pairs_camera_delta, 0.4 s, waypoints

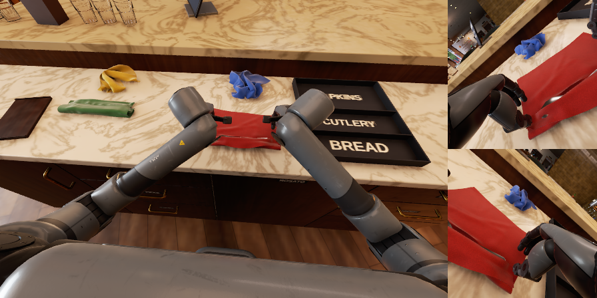R 182 -62 615, -1 57 82, 8 -82 57, 28, tips 17 25 123, 26 69 124, 6 69 124, -15 69 121. L -55 -71 619, 0 56 83, -7 83 -56, 29, tips 17 -24 124, 26 -69 125, 6 -69 125, -15 -69 121. Base. Head 5 56. Camera 510, 0 -56 -83

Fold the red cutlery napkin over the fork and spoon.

R: position x=+0 y=-9 z=-13 rotation rx=-0.1 ry=+0.0 rz=+0.0 grip=+1 thumb thumb_x=+0 thumb_y=+0 thumb_z=+0 index index_x=+0 index_y=+0 index_z=+0 middle middle_x=+0 middle_y=+0 middle_z=+0 ring ring_x=+0 ring_y=+0 ring_z=+0 | L: position x=+0 y=-9 z=-11 grip=-1 thumb thumb_x=+0 thumb_y=+0 thumb_z=+0 index index_x=+0 index_y=-1 index_z=+0 middle middle_x=+0 middle_y=+0 middle_z=+0 ring ring_x=+0 ring_y=+0 ring_z=+0 | base forward=+0 left=+0 turn_left=+0.0
